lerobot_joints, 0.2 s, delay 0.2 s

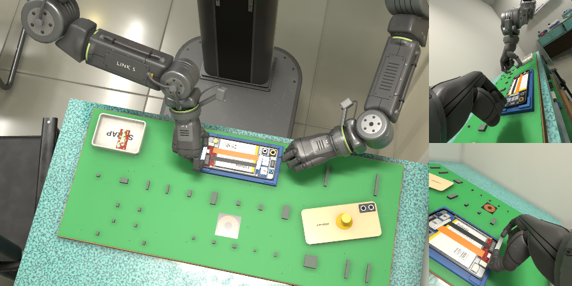R joints 42 24 -86 105 7 -67 93, 429 37 53, -1 27 -96, 100 4 0, 18, tips 14 18 91, 14 59 92, 5 37 56, -9 35 50, -18 34 45. L joints -10 40 -6 96 107 -55 -80, 399 215 64, 16 -48 -86, -44 75 -50, 0, tips 17 -37 67, 14 -40 104, 5 -36 63, -8 -34 55, -19 -33 50. Torso joints 898. Base. Camera 871 203 1462, -32 -10 -94, -22 98 -3
{"right_j1.pos": 42.0, "right_j2.pos": 24.3, "right_j3.pos": -85.9, "right_j4.pos": 105.1, "right_j5.pos": 7.1, "right_j6.pos": -67.1, "right_j7.pos": 92.9, "right_grip.pos": 22, "right_thumb_x.pos": 14.4, "right_thumb_y.pos": 17.6, "right_thumb_z.pos": 91.1, "right_index_x.pos": 13.9, "right_index_y.pos": 59.2, "right_index_z.pos": 92.1, "right_middle_x.pos": 5.4, "right_middle_y.pos": 36.7, "right_middle_z.pos": 55.7, "right_ring_x.pos": -8.6, "right_ring_y.pos": 34.8, "right_ring_z.pos": 49.6, "right_little_x.pos": -18.4, "right_little_y.pos": 33.8, "right_little_z.pos": 45.1, "left_j1.pos": -10.5, "left_j2.pos": 39.5, "left_j3.pos": -6.3, "left_j4.pos": 96.3, "left_j5.pos": 106.5, "left_j6.pos": -54.9, "left_j7.pos": -80.3, "left_grip.pos": 0, "left_thumb_x.pos": 17.4, "left_thumb_y.pos": -36.8, "left_thumb_z.pos": 67.4, "left_index_x.pos": 14.5, "left_index_y.pos": -39.8, "left_index_z.pos": 104.5, "left_middle_x.pos": 4.8, "left_middle_y.pos": -36.3, "left_middle_z.pos": 62.8, "left_ring_x.pos": -8.0, "left_ring_y.pos": -33.9, "left_ring_z.pos": 55.2, "left_little_x.pos": -19.1, "left_little_y.pos": -32.7, "left_little_z.pos": 50.1, "t1.pos": 897.7, "forward.pos": 0.0, "left.pos": 0.0, "turn_left.pos": 0.0}

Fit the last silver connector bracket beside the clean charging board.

{"right_j1.pos": 39.2, "right_j2.pos": 21.0, "right_j3.pos": -87.0, "right_j4.pos": 101.8, "right_j5.pos": 3.4, "right_j6.pos": -66.7, "right_j7.pos": 94.5, "right_grip.pos": 17, "right_thumb_x.pos": 14.1, "right_thumb_y.pos": 19.7, "right_thumb_z.pos": 90.0, "right_index_x.pos": 14.5, "right_index_y.pos": 55.2, "right_index_z.pos": 90.8, "right_middle_x.pos": 5.4, "right_middle_y.pos": 36.9, "right_middle_z.pos": 57.0, "right_ring_x.pos": -8.6, "right_ring_y.pos": 34.9, "right_ring_z.pos": 50.7, "right_little_x.pos": -18.2, "right_little_y.pos": 33.6, "right_little_z.pos": 45.4, "left_j1.pos": -10.5, "left_j2.pos": 39.5, "left_j3.pos": -6.3, "left_j4.pos": 96.3, "left_j5.pos": 106.5, "left_j6.pos": -54.9, "left_j7.pos": -80.3, "left_grip.pos": 0, "left_thumb_x.pos": 17.7, "left_thumb_y.pos": -37.2, "left_thumb_z.pos": 67.2, "left_index_x.pos": 14.3, "left_index_y.pos": -39.6, "left_index_z.pos": 104.7, "left_middle_x.pos": 4.8, "left_middle_y.pos": -36.3, "left_middle_z.pos": 62.7, "left_ring_x.pos": -8.0, "left_ring_y.pos": -33.9, "left_ring_z.pos": 55.1, "left_little_x.pos": -18.6, "left_little_y.pos": -32.4, "left_little_z.pos": 50.8, "t1.pos": 897.8, "forward.pos": 0.0, "left.pos": 0.0, "turn_left.pos": 0.0}
